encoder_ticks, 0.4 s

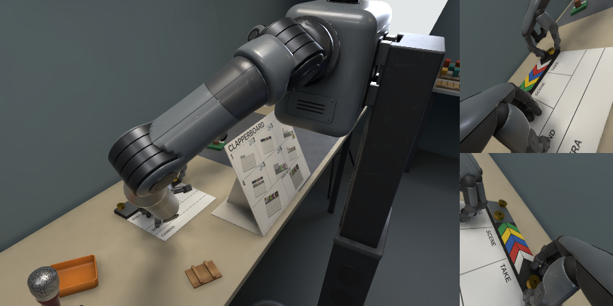R joints 69 31 -125 80 -1 -27 119, 534 -25 40, 0 0 -100, 89 45 0, 34, tips 17 22 124, 26 72 125, 6 72 124, -13 40 66. L joints 33 58 -91 93 -12 -19 84, 458 170 20, 0 0 -100, -85 53 0, 36, tips 17 -21 124, 26 -74 125, 6 -73 124, -13 -40 66. Torso joints 855. Base. Camera -115 779 711, 41 -77 -49, -87 -49 4
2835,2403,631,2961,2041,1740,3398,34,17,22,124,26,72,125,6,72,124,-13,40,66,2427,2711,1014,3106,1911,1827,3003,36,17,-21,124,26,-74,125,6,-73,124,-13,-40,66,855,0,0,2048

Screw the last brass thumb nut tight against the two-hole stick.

2714,2394,838,2671,1752,2346,3028,34,17,22,124,26,72,125,6,73,124,-13,40,66,2419,2702,1016,3089,1905,1832,3003,21,18,-24,123,26,-70,124,6,-73,124,-13,-40,66,854,0,0,2048
